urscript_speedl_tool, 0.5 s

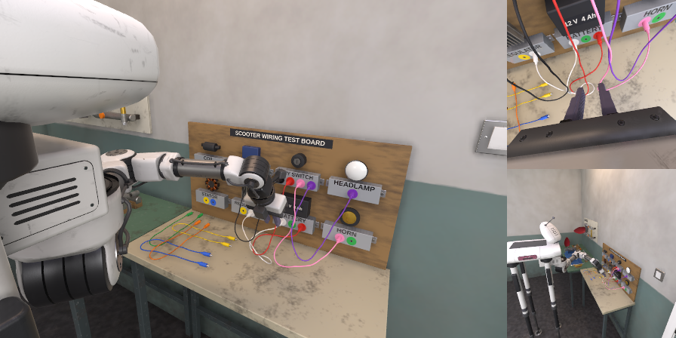R 69 380 701, 27 84 47, 86 1 -50, 26. Base. Camera 563, 1 30 95, 100 -3 0

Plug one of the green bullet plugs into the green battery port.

speedl(in_tool([-0.017, -0.234, 0.021, -0.03, 0.01, 0.03]), a=5)
rq_move(196)
set_base([0.000, 0.000, 0.000])
